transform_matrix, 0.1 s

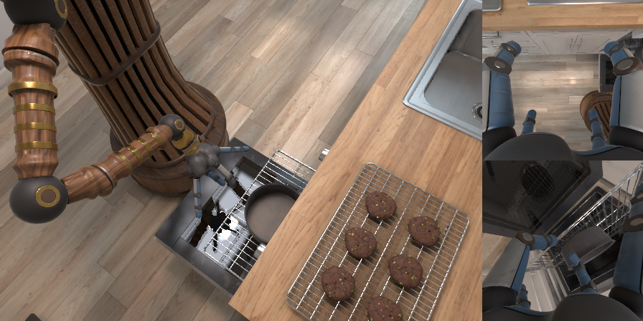R 545 -190 613, 64 3 -77, 77 2 64, 36, tips 0 -28 178, 146 0 158, 0 28 179, -146 0 158. L 552 569 1147, 41 0 -91, 64 -72 29, 195, tips 0 110 179, 110 0 179, 0 -110 179, -110 0 179. Camera 881 -500 1679, -29 35 -89, 82 58 -4
right matrix: -0.035 0.767 0.641 0.545 0.999 0.024 0.027 -0.190 0.005 0.641 -0.767 0.613; gripper: 0.036; thumb: 0.000 -0.028 0.178; index: 0.146 0.000 0.158; middle: 0.000 0.028 0.179; ring: -0.146 0.000 0.158
left matrix: 0.655 0.636 0.408 0.552 0.697 -0.717 -0.002 0.569 0.291 0.286 -0.913 1.147; gripper: 0.195; thumb: 0.000 0.110 0.179; index: 0.110 0.000 0.179; middle: 0.000 -0.110 0.179; ring: -0.110 0.000 0.179

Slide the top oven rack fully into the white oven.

right matrix: -0.034 0.767 0.640 0.542 0.999 0.024 0.024 -0.190 0.003 0.641 -0.768 0.561
left matrix: 0.655 0.636 0.408 0.552 0.698 -0.717 -0.003 0.569 0.290 0.287 -0.913 1.146
